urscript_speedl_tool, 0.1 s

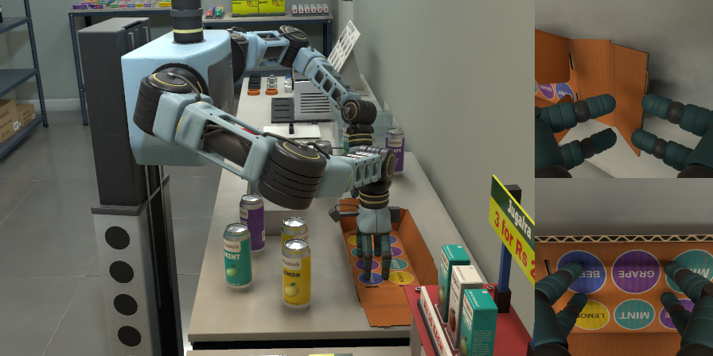R 199 682 1250, 1 100 0, -1 0 100, 79, tips 19 -48 131, 19 47 131, -19 48 131, -19 -48 131. L 215 660 1520, 1 89 -46, -1 46 89, 20, tips 19 22 108, 19 -14 107, -19 -14 107, -19 15 107. Base. Camera 699, -1 36 93, 100 3 0

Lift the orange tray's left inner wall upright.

speedl(in_tool([0.000, 0.000, 0.000, 0.00, 0.00, 0.00]), a=5) # right
rq_move(109) # right
set_thumb([0.000, 0.000, 0.000]) # right
set_index([0.000, 0.000, 0.000]) # right
set_middle([0.000, 0.000, 0.000]) # right
set_ring([0.000, 0.000, 0.000]) # right
speedl(in_tool([-0.001, -0.087, -0.002, 0.20, 0.02, -0.02]), a=5) # left
rq_move(222) # left
set_thumb([0.000, 0.000, 0.000]) # left
set_index([0.000, 0.000, 0.000]) # left
set_middle([0.000, 0.000, 0.000]) # left
set_ring([0.000, 0.000, 0.000]) # left
set_base([0.000, 0.000, 0.00])
